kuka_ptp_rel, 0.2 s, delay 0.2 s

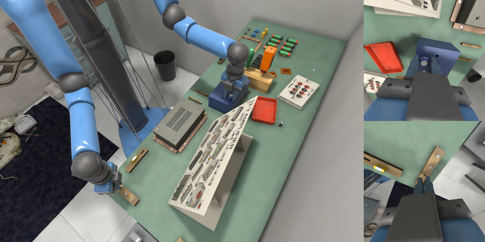R joints 32 8 83 0 -92 -73, 421 -433 74, -1 0 -100, 65 -76 -1, 8. L joints -8 24 67 0 -91 -82, 577 148 111, 1 0 -100, -100 0 -1, 30. Torso joints 816. Base. Camera 782 -399 780, -39 39 -83, 80 59 -9

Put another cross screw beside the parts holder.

R: PTP_REL {A1 0.01, A2 0.17, A3 -1.38, A4 0.00, A5 1.22, A6 -0.01}
R: GRIP(0.0)
L: PTP_REL {A1 -0.03, A2 -0.17, A3 4.53, A4 0.00, A5 -4.36, A6 0.01}
